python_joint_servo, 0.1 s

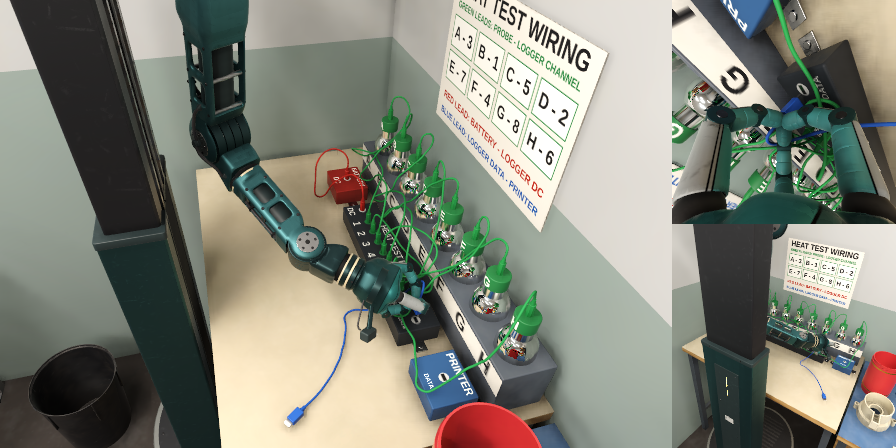R joints 61 -18 86 104 -22 114, 354 -207 81, 77 -2 -63, -26 90 -35, 0, tips 0 -9 137, 5 3 135, -9 5 137. Torso joints 815. Base. Camera 36 -748 797, 21 73 -65, 96 -26 1
arm.servo_j([1.061, -0.310, 1.493, 1.818, -0.391, 1.997])
arm.gripper.move(0.000)
arm.move_thumb(0.000, -0.009, 0.137)
arm.move_index(0.005, 0.003, 0.135)
arm.move_middle(-0.009, 0.005, 0.137)
torso.move(0.815)
base.move(0.000, 0.000, 0.000)

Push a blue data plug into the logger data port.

arm.servo_j([1.108, -0.302, 1.488, 1.770, -0.432, 2.031])
arm.gripper.move(0.005)
arm.move_thumb(0.000, 0.007, 0.124)
arm.move_index(-0.011, -0.007, 0.119)
arm.move_middle(0.011, -0.007, 0.118)
